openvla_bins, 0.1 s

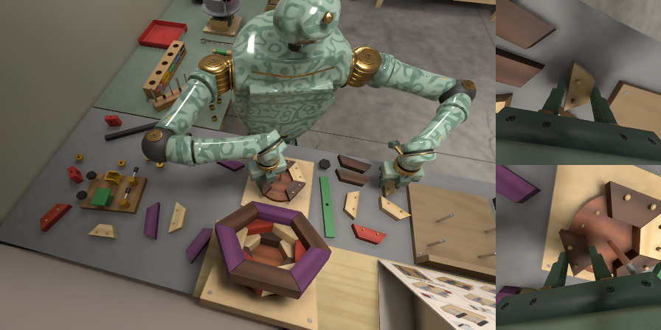R 58 55 803, 1 50 86, 96 -25 13, 36. L 502 71 840, 12 52 85, 99 4 -16, 43. Base. Camera 790, -1 -50 -87

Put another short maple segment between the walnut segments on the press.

128 128 128 128 128 128 0 126 128 127 128 122 131 100 128 128 128
